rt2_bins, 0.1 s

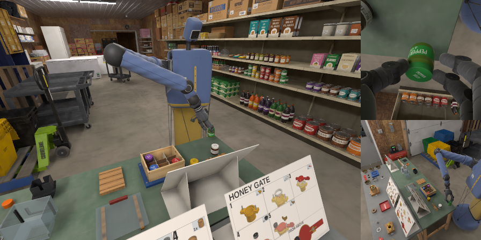R 499 133 906, -11 45 -89, -91 -40 -9, 42, tips 0 -30 176, 15 38 178, -15 29 179. Base. Camera 1524 -39 1485, -90 -3 -44, -2 100 -2

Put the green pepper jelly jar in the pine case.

0 134 121 141 129 129 142 209 128 128 128 128 128 128 128 128 128 128 128 128
